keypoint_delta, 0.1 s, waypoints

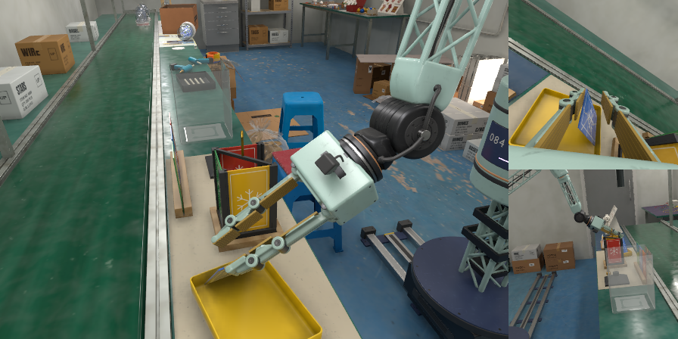R -40 402 443, -81 55 -21, -44 -34 83, 44. Base. Camera 551, -1 49 87, 100 2 0

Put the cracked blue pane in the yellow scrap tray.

R531581450498498500498498500 B500500500
